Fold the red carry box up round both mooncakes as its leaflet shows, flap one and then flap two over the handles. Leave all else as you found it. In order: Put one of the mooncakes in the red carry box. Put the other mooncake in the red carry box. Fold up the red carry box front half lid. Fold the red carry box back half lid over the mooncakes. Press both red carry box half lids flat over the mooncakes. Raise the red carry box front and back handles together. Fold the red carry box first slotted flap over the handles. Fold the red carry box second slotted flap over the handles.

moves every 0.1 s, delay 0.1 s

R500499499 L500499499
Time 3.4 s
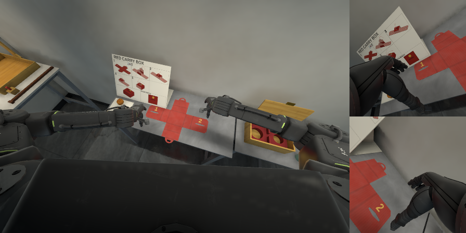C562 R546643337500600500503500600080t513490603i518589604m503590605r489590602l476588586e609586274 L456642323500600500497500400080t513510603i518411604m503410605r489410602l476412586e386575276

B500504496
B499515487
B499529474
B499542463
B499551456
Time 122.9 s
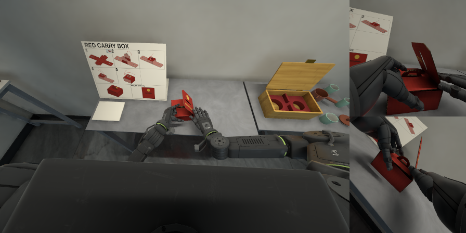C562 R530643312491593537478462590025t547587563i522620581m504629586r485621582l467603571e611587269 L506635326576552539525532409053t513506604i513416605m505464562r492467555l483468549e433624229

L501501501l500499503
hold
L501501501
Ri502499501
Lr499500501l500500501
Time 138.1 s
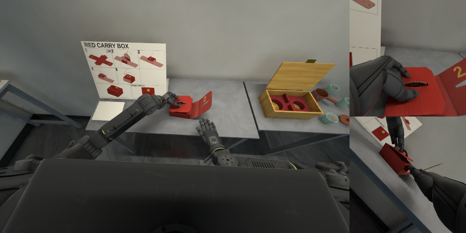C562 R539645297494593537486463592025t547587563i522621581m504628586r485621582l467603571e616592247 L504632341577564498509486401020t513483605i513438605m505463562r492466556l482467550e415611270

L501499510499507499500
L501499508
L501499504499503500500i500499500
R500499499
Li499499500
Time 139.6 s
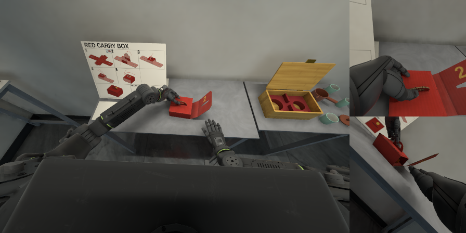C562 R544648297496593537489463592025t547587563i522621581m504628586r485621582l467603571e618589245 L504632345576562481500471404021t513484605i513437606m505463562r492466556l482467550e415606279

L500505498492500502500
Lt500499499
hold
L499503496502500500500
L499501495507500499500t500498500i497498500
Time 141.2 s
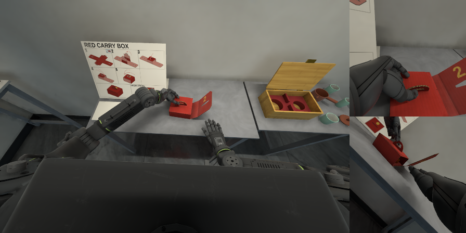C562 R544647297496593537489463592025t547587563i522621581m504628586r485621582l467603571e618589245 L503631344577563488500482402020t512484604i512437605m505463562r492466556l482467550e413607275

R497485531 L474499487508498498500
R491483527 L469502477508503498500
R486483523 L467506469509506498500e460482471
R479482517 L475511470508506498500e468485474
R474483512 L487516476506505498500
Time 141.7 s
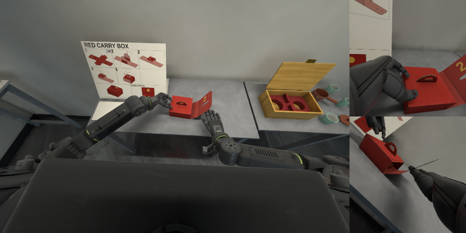C562 R542641309496593537491463592025t547587563i522621581m504628586r485621582l467603571e617590251 L492632337578563497501493400020t512484604i512437605m505463562r492466556l482467550e402605264

R467486508 L497518486504502499500
R463490507e471531512 L501516492
R462494506e466535506 L501511496
R463498505e464536500 L500505498501500500500
R467503504e466533496
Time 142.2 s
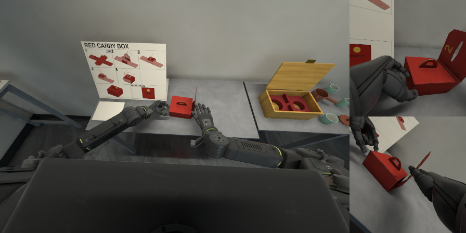C562 R529637314497593537491463592025t547587563i522621581m504628586r485621582l467603571e607600258 L490638331579562498498499400020t512484604i512437605m505463562r492466556l482467550e399605258

R472508503e469528493
R478511502e475522491
R484512502e481517491
R489512501e486513491
R493510501e490509492
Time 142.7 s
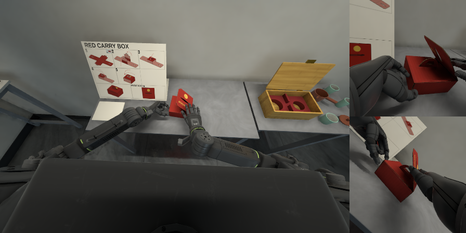C562 R517640315497593537491463592025t547587563i522621581m504628586r485621582l467603571e594611255 L490639331579562498498500400020t512484604i512437605m505463562r492466556l482467550e399605258

R495507500e494506494
R498503499i501499501
hold
hold
R497503498
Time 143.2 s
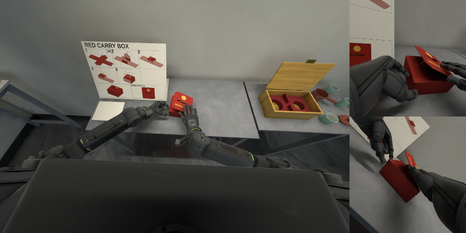C562 R516642316497593537491463592024t547587563i522621581m504628586r485621582l467603571e591614253 L490639331579562498498500400020t512484604i512437605m505463562r492466556l482467550e399605258

R494506497501501500500e491507492
R492509497e487510489
R493509499500501500500i501500501e487510488
R494509500e489508490
R495509500i501499501e490506491
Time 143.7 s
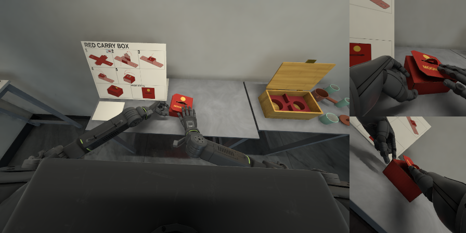C562 R513645315497593538492462592025t547587563i522621581m504628586r485621582l467603571e588616250 L490638331579562498498500400020t512484604i512437605m505463562r492466556l482467550e399605258

R496509500i501498502e491506491
R497508500i500499500e492505491
R498506500i500500499
R499505499i500499501m500499502
Rm500499502
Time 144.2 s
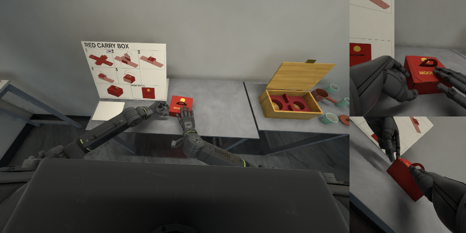C562 R512648316497592538492462592026t547587563i523621580m503630584r485623580l467603571e585619246 L490639331579562498498500400020t512484604i512437605m505463562r492466556l482467550e399605258

Ri501499502m501497504
hold
Ri501497503
R502496498i501498503m501496505r501498503e501500498 L498498497t500507500i500493500
R505485496i501497504e501501492 L492496494500501500500t500512500i500486500
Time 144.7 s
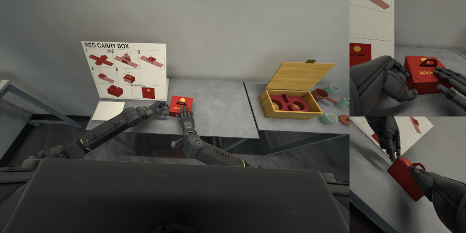C562 R512648316497592539492461592027t547587563i522622579m503631583r485623580l467603571e584619246 L490639331579562498498500400021t512484604i512437605m505463562r492466556l482467550e399605258

R511477494i500497504m501496505r501497504e504500486 L486492492t500517500i500482500
R517473493i500499501m500498502r500499501e507498481 L481488491t500518500i500483499
R528474494i499501498m500501499e517493482 L476482491500501501500t500516499i500487498
R540477495i500501498m499502498e532483485 L471475491500501502500
R552480498r500501499e546473488 L469469492500501504500
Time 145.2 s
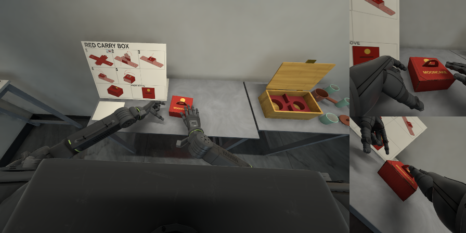C562 R519639314497593537492463592024t547587563i523620582m504628587r486621583l467603571e587618240 L483634328578562498497500400057t512508604i512413604m505463562r492466556l482467550e393600256

R559484500 L469465493500500506500
R563488501e560451494 L470463493500500507500
R565492502e559443494 L471463494500500508500
R554495502e547449495 L477469495500500506500
R533497501 L486481497
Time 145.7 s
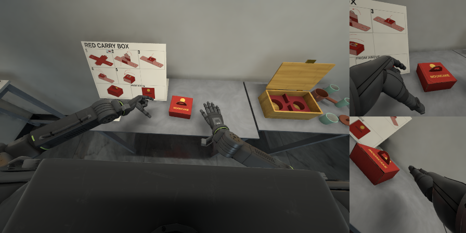C562 R543634314497593537492462592025t547587563i523620581m503629586r486622582l467603571e609602236 L469620325572569498497500400060t512510603i512411603m505463562r492466556l482467550e381583254

L494491498
R504499499
L499499499
hold
hold
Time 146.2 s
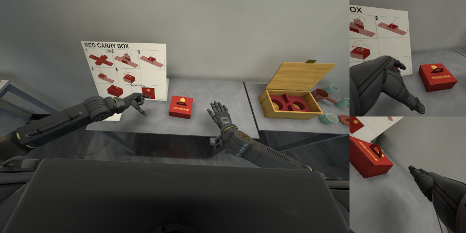C562 R549633315497593537492463592025t547587563i523620581m503629586r486622582l467603571e616594236 L467617325571570498497500400060t512510603i512411603m505463562r492466556l482467550e378577253

hold
hold
hold
hold
hold
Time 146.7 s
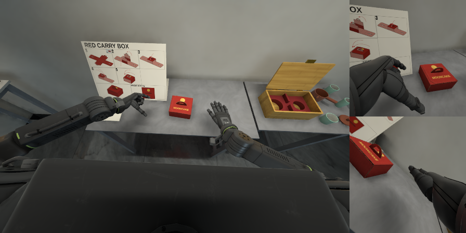C562 R549633315497593537492463592025t547587563i523620581m503629586r486622582l467603571e616594236 L467617325571570497497500400060t512510603i512411603m505463562r492466556l482467550e378577253

hold
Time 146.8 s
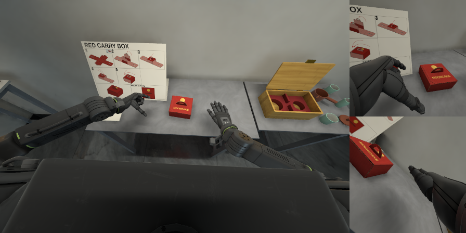C562 R549633315497593537492463592025t547587563i523620581m503629586r486622582l467603571e616594236 L467617325571570497497500400060t512510603i512411603m505463562r492466556l482467550e378577253

hold
hold
hold
hold
hold
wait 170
done
